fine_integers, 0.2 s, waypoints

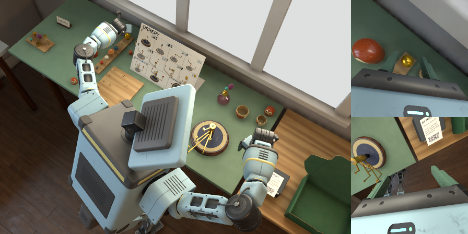R 447 -339 301, -1 0 -100, 0 -100 0, 110. L 567 760 105, 47 43 -77, 68 -73 0, 58. Base. Camera -150 -503 1635, 32 35 -88, 76 -65 2
44731,-33928,30128,-31410,23,201,11000,56745,76026,10464,-25545,-10015,-9293,5846,0,0,0

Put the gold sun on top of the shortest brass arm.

44719,-33935,30165,-31413,13,-9,11000,56865,76164,9169,-25654,-10014,-9224,5846,-13,-33,2
